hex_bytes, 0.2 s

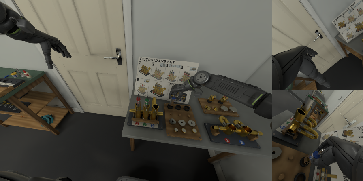R 240 454 413, 0 100 0, -90 0 43, 13, tips 13 21 104, 13 56 105, 5 37 53, -8 35 48, -18 35 43. L -303 173 361, 0 100 0, -15 0 -99, 81, tips 13 10 103, 18 -89 104, 3 -90 105, -11 -90 102, -24 -88 86. Base. Camera 558, 0 68 73, 100 0 0

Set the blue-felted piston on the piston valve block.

8E68766158017FE959FFF800800800800800800800800800800800800800800800800800800800800800000800800800800800800800800800800800800800800800800800800
